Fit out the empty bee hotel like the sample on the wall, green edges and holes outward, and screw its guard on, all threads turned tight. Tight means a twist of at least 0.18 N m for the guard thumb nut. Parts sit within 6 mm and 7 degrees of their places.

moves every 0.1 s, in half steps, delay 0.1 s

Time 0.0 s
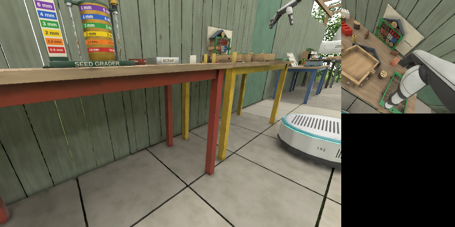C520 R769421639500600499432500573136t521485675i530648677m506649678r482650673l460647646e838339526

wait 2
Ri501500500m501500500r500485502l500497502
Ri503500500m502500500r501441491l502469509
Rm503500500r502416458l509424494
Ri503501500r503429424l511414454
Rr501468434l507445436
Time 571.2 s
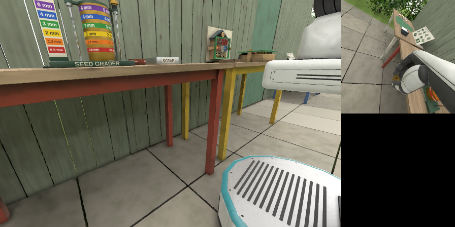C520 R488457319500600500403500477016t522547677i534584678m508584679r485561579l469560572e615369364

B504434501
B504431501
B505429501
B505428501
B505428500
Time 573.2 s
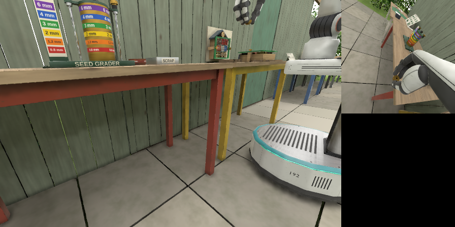C520 R592457433500600500403500475016t521547677i533584678m509584678r485561579l469560572e718369480

B504441500
B503445501
B503448501
B503450501
B503453500
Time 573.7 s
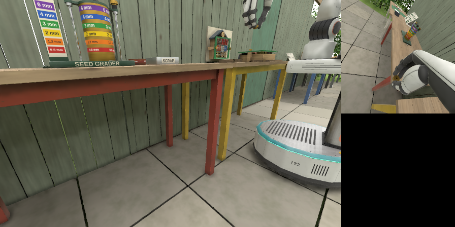C520 R611457454500600500403500475016t521547677i533584678m509584678r485561579l469560572e739369503

B503457500
B503462501
B502466501
B502470500
B502474500
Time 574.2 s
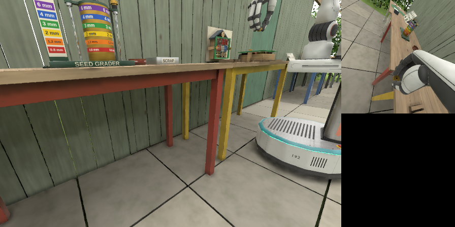C520 R628457473500600500403500475016t521547677i533584678m509584678r485561579l469560572e754369520

B502478501
B501482501
B500487500
B500491500
B501496500
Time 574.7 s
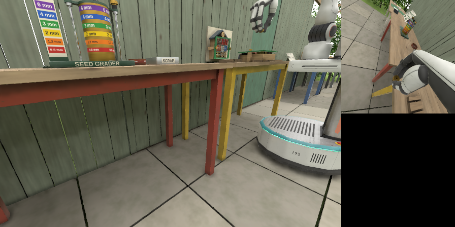C520 R636457481500600500403500475016t521547677i533584678m509584678r485561579l469560572e761369529

hold
hold
hold
hold
R519498525
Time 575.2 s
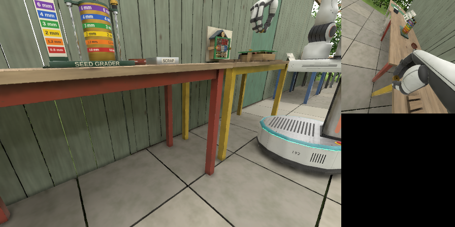C520 R636457482500600500403500475016t521547677i533584678m509584678r485561579l469560572e762369530

R535498551500498500500
R550498575500496500500
R558498588500496500500
R561498594500496500500
R564498597501496498500
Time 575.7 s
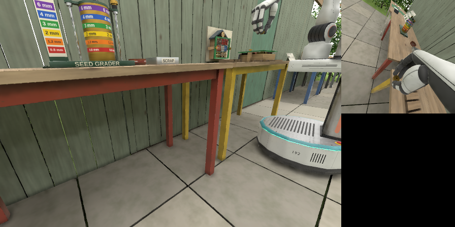C520 R644457494499600500404499473016t521547677i533584678m509584678r485561579l469560572e774368534

R563500594502496497500
R564500597502496497500t503522493i498488496
R564500597501496498500
R564500597501496498500
R564500597502496497500
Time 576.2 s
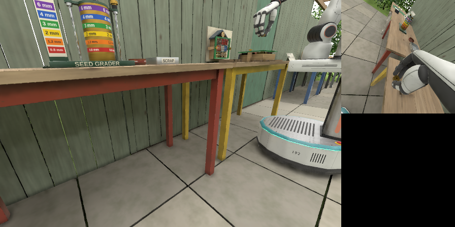C520 R662457522498600499405498469016t521547677i533584678m509584678r485561579l469560572e794371532

R564500597502496494500
R563500598501496496500
R563500598502496497500
R564500597503496495500
R565500595502496494500
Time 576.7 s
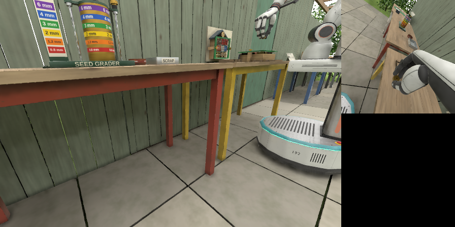C520 R679457547497600499406497465016t521547677i533584678m509584678r485561579l469560572e801374519

R564500597501496496500
R564500597501496496500
R562502595502496494500
R562502595502496494500
R564500597502496494500
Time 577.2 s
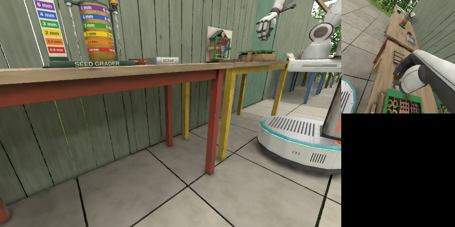C520 R696457572497600499408497462016t521547677i533584678m509584678r485561579l469560572e790372512

R564500599501496496500
R566502598501496496500
R564502597501496496500
R562502593499496494500
R562504593499496494500
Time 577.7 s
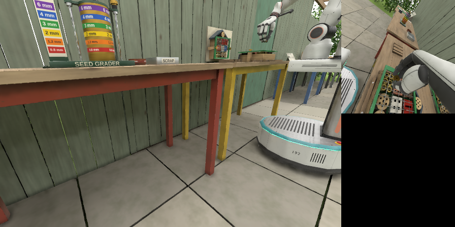C520 R713457598497600499409497459016t521547677i533584678m509584678r485561579l469560572e776369523

R560506592501496496500
R558508588501496496500
R559510586501496496500
R556516581502496497500
R552522579502496497500
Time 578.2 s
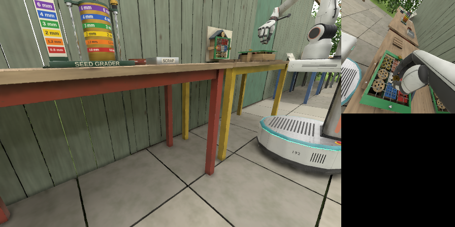C520 R729459622498600499411497455016t521547677i533584678m509584678r485561579l469560572e771368544

R546530570
R535538551500498497500
R523542533501498498500
R510528517
hold
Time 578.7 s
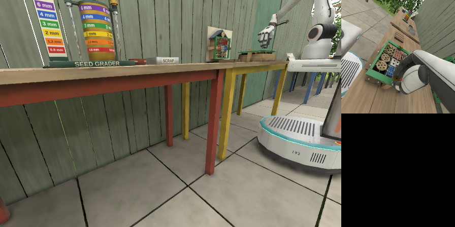C520 R739468638498600498412498453016t521547677i533584678m509584678r485561579l469560572e771372561

R501498498
hold
hold
hold
R496504495501500498500
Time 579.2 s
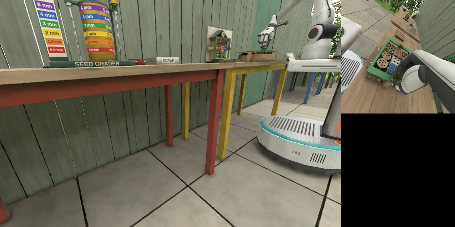C520 R740469638499600499412499453016t521547677i533584678m509584678r485561579l469560572e771372561

R496508492
R497508493
R500506497
R501506498
R501506498
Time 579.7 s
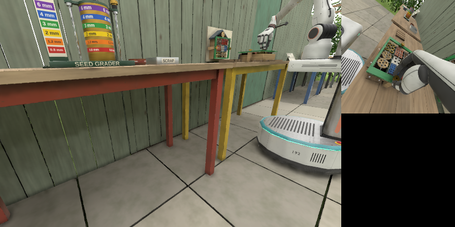C520 R739471637500600500412499453016t521547677i533584678m509584678r485561579l469560572e771372561

R500504500
hold
Rt504522493m500489495
R500498497
hold
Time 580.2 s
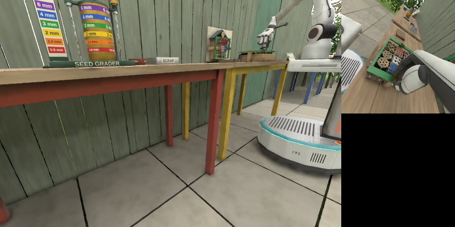C520 R739472638500600500412499453016t522546677i533584678m509584678r485561579l469560572e771372561

R501502498500502500500
R501506498
R501506498
R500506497
hold
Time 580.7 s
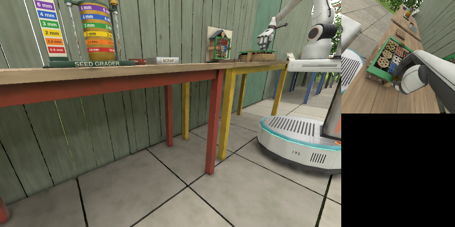C520 R739473638500600499411499454016t522546677i533584678m509584678r485561579l469560572e771372562

R502500497
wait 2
R502500497500536500500t502522493i498489496
R501500496500574500500
R501500496502592501500t502520494m499491496
R501500496502596501500i498490497
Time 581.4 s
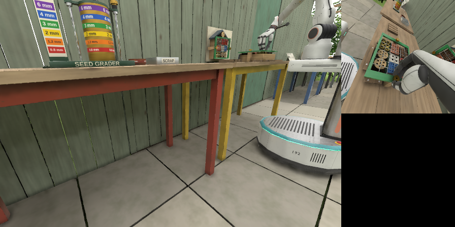C520 R739473638500600499402499479016t521546677i533584678m509584678r485561579l469560572e772371555

R501500496503592500500
R501500496503584500500
R501500496503576500500
R501500496503562500500
R501500496503552500500
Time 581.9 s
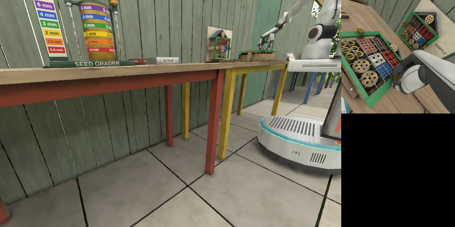C520 R739474637499600498418501557016t521547677i533584678m509585678r485561579l469560572e772368530

R501502496503550500500
R501502496501548498500
R501500496501540498500
R500502497501536498500
R500502497501534498500
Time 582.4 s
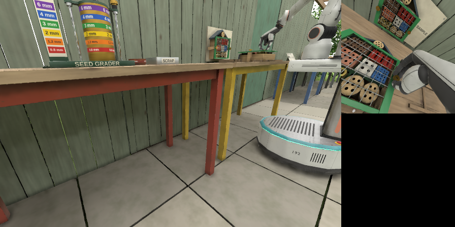C520 R740474637499600498450501587016t521547676i533585678m509585678r485561579l469560572e775369518

R500500497501534498500
R500500497501534498500
R500502497500534497500
R500502497498532499500
R500500497498534499500
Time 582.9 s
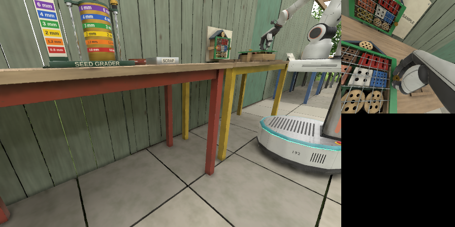C520 R740474637499600499477501597016t521547676i533585678m509585678r485561579l469560572e778370514

R500502497500536497500
R500502497500542497500t503518495
R500500497500548500500
R500500497500550500500
R500500497500556497500
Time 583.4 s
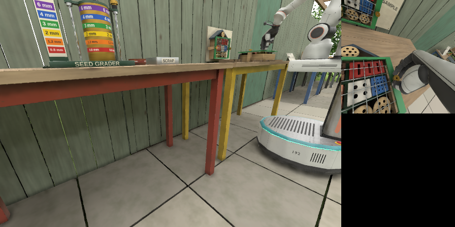C520 R740474637499600499517501598016t521547677i533585678m509585678r485561579l469560572e780370517

R500502497497574498500
R500502500498594499500
R500500500498600499500
R498500499497602498500
R500500500497602498500
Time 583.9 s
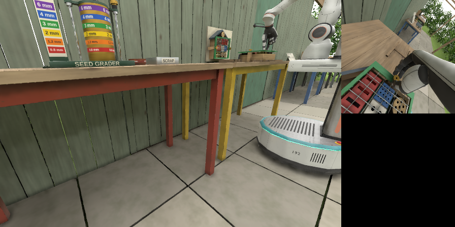C520 R740474637498600500573502568017t522547677i533585678m509585678r485561579l469560572e772368535

R500500500497602498500
R501500498497600500500
R501500498497604500500
R501500498497602500500
R501500498497600500500
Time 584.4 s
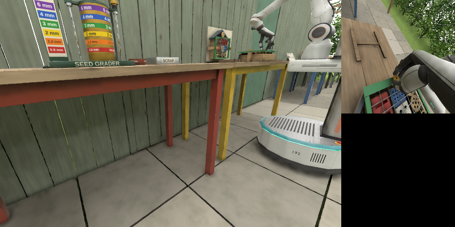C520 R739474637499600500596501471017t522546677i533585678m509584678r485561579l469560572e757373559

R501500498497592500500
R501500498497578500500
R501500498499542502500
hold
hold
